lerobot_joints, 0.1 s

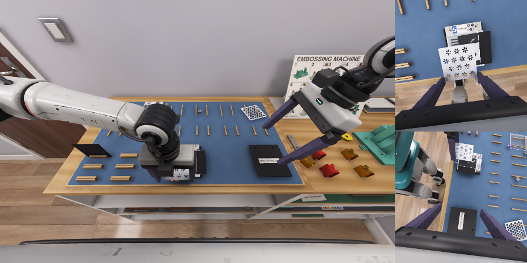R joints 100 72 -91 119 -69 81 -43, 381 -236 1027, 0 34 -94, 100 0 0, 120. L joints 94 28 -102 126 -93 80 97, 311 75 917, -1 1 -100, 0 -100 -1, 99. Torso joints 390. Base. Head 0 50. Camera 147 0 1355, 64 0 -77, 0 -100 0
{"right_j1.pos": 100.0, "right_j2.pos": 71.9, "right_j3.pos": -90.7, "right_j4.pos": 118.7, "right_j5.pos": -69.4, "right_j6.pos": 81.4, "right_j7.pos": -43.0, "right_grip.pos": 94, "left_j1.pos": 93.6, "left_j2.pos": 27.9, "left_j3.pos": -101.6, "left_j4.pos": 125.6, "left_j5.pos": -92.5, "left_j6.pos": 80.4, "left_j7.pos": 97.4, "left_grip.pos": 78, "t1.pos": 390.5, "forward.pos": 0.0, "left.pos": 0.0, "turn_left.pos": 0.0, "pan.pos": 0.0, "tilt.pos": 50.1}

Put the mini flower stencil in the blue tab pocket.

{"right_j1.pos": 99.6, "right_j2.pos": 72.0, "right_j3.pos": -90.9, "right_j4.pos": 118.9, "right_j5.pos": -69.7, "right_j6.pos": 80.9, "right_j7.pos": -43.2, "right_grip.pos": 94, "left_j1.pos": 93.6, "left_j2.pos": 21.2, "left_j3.pos": -100.5, "left_j4.pos": 119.3, "left_j5.pos": -91.2, "left_j6.pos": 80.2, "left_j7.pos": 97.6, "left_grip.pos": 75, "t1.pos": 393.8, "forward.pos": -0.1, "left.pos": 0.0, "turn_left.pos": 0.0, "pan.pos": 0.1, "tilt.pos": 50.0}
